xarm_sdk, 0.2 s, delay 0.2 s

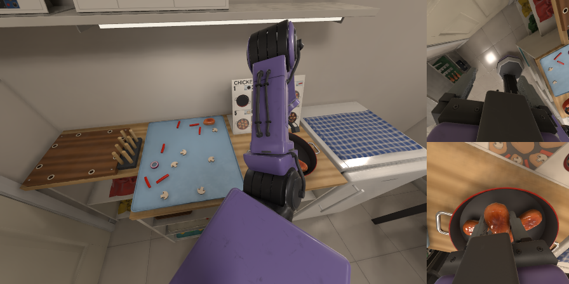R 146 -655 66, 0 1 -100, -26 -96 -1, 50. L 492 319 406, 0 0 -100, 0 -100 0, 94. Base. Head -54 49. Camera 96 -64 612, 39 -54 -75, -81 -58 0
right.set_servo_cartesian([146.3, -654.6, 65.7, -179.6, 0.0, -15.3])
right.set_gripper_position(449)
left.set_servo_cartesian([492.2, 318.9, 405.6, -180.0, 0.0, 0.0])
left.set_gripper_position(850)
base.move(0.0, 0.0, 0.0)
head.move(-54.3, 48.7)

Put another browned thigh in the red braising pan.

right.set_servo_cartesian([145.9, -654.7, 62.6, -179.8, 0.0, -15.3])
right.set_gripper_position(398)
left.set_servo_cartesian([492.3, 319.8, 405.3, -180.0, 0.0, 0.0])
base.move(0.2, 0.0, 0.0)
